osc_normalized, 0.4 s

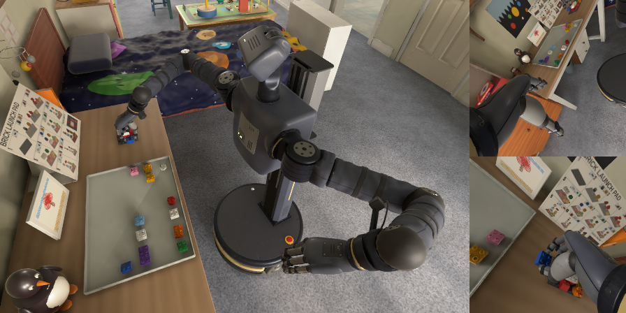R 500 -386 98, 0 0 -100, 99 -14 0, 14, tips 16 27 124, 17 67 125, 7 45 63, -10 42 56, -22 42 51. L 222 470 284, 0 0 -100, -71 70 0, 96, tips 15 12 123, 21 -106 124, 4 -106 125, -13 -107 122, -28 -104 102. Base. Camera 499 571 902, -33 -58 -74, -88 48 2

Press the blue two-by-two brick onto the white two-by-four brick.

[0.018, -0.559, 0.023, 0.002, 0.003, 0.030, 1.00, 0.000, 0.000, 0.000, 0.000, 0.000, 0.000, 0.000, 0.000, 0.000, 0.000, 0.000, 0.000, 0.000, 0.000, 0.000, 0.000, 0.000, 0.000, 0.000, 0.000, 0.000, -1.00, 0.000, 0.000, 0.000, 0.000, 0.000, 0.000, 0.000, 0.000, 0.000, 0.000, 0.000, 0.000, 0.000, 0.000, 0.000, 0.000, 0.000, 0.000]
